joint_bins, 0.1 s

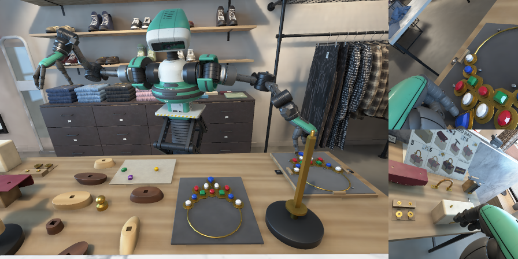R joints 94 83 -52 115 -105 98 -135, 448 -391 312, 0 0 -100, 94 -34 0, 96, tips 15 -12 123, 21 106 124, 4 106 125, -13 107 122, -28 104 102. L joints 119 119 -116 111 42 -80 82, 294 650 45, 1 -1 -100, -12 -99 1, 7, tips 15 -30 125, 15 -62 126, 6 -43 74, -10 -40 66, -21 -39 60. Torso joints 247. Base. Camera 1066 451 421, -88 -29 -38, -30 95 -3

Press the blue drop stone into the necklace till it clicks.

128 128 128 128 128 128 128 255 128 128 128 128 128 128 128 128 128 128 128 128 128 128 128 128 128 128 128 128 128 128 2 128 126 128 128 129 128 128 128 128 128 128 128 128 128 128 128 128 128 128
